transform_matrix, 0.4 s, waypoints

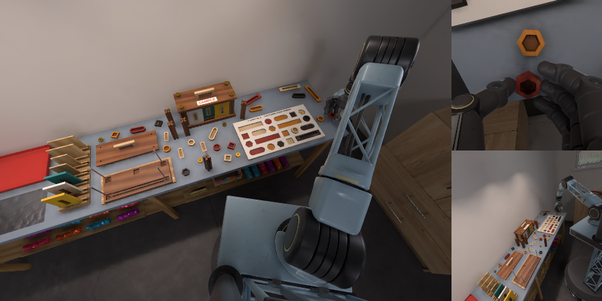R 830 -318 832, 1 0 -100, 98 21 0, 34, tips 0 -28 175, 30 24 177, 0 29 178, -30 23 177. Base. Camera 5 212 1722, 48 7 -87, 14 -99 0
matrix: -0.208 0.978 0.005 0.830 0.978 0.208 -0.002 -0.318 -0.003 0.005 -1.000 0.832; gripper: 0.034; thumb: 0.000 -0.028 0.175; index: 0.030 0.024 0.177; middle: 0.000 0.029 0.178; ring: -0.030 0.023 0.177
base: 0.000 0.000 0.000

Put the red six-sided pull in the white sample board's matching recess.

matrix: -0.444 0.896 0.003 0.796 0.896 0.444 -0.003 -0.217 -0.004 0.001 -1.000 0.859; gripper: 0.019; thumb: 0.000 -0.024 0.174; index: 0.030 0.023 0.177; middle: 0.000 0.021 0.176
